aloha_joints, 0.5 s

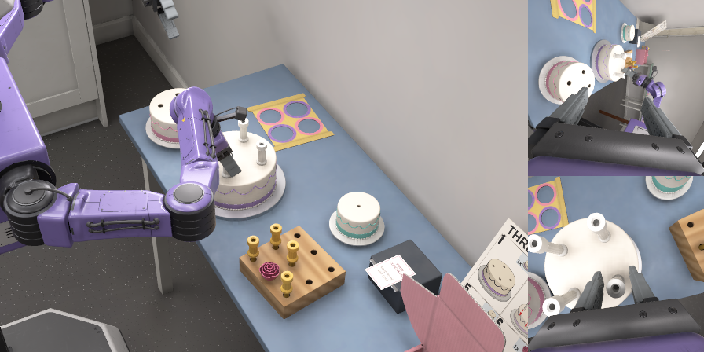R joints 91 32 86 104 36 98 50, 546 -77 132, 41 -4 -91, -9 -100 1, 46. L joints 96 60 85 60 119 111 -43, 575 328 271, 0 -88 -47, -15 -46 87, 94. Torso joints 665. Base. Camera -41 -1410 1474, 33 65 -69, 89 -45 1
[1.680, 1.045, 1.482, 1.047, 2.073, 1.930, -0.749, 1.00, 1.596, 0.565, 1.494, 1.822, 0.635, 1.711, 0.869, 0.49, 0.665, 0.000, 0.000, 0.000]

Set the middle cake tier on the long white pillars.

[1.503, 1.028, 1.457, 1.024, 2.152, 1.811, -0.869, 1.00, 1.651, 0.566, 1.516, 1.824, 0.674, 1.754, 0.835, 0.49, 0.665, 0.000, 0.000, 0.000]
